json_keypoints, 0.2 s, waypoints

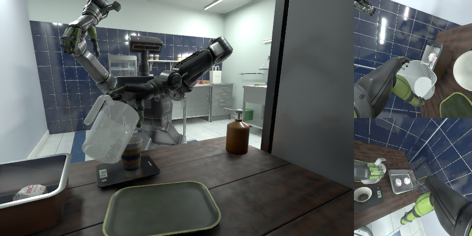R 454 10 1172, 0 0 -100, 100 0 0, 96, tips 15 -12 123, 21 106 124, 4 106 125, -13 107 122, -28 104 102. L 545 211 960, 69 -2 -73, -36 86 -37, 96, tips 16 10 122, 22 -118 116, 4 -115 120, -12 -111 119, -28 -109 99. Camera 1011 562 1087, -92 -33 -22, -34 94 0
{"right": {"points": [454.4, 9.8, 1291.9, 396.1, 9.6, 1172.0, 512.1, 9.7, 1171.8], "thumb": [14.9, -12.0, 123.1], "index": [21.1, 105.6, 124.2], "middle": [3.9, 106.3, 125.3], "ring": [-12.6, 106.7, 121.6], "little": [-28.2, 104.3, 102.2]}, "left": {"points": [462.7, 213.8, 1047.3, 524.0, 260.9, 938.7, 566.1, 161.6, 981.3], "thumb": [15.8, 9.6, 122.3], "index": [21.5, -117.5, 115.8], "middle": [4.4, -115.0, 120.4], "ring": [-12.2, -110.9, 118.9], "little": [-28.1, -109.2, 99.0]}}

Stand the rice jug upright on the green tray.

{"right": {"points": [453.8, 10.0, 1292.1, 395.6, 9.9, 1172.2, 511.6, 9.9, 1172.1]}, "left": {"points": [511.5, 242.4, 1063.4, 535.7, 288.0, 940.5, 595.8, 193.9, 972.1], "thumb": [13.4, -24.6, 123.3], "index": [21.2, -93.8, 122.7], "middle": [4.1, -94.1, 123.3], "ring": [-11.0, -104.5, 120.8], "little": [-28.2, -110.6, 97.4]}}
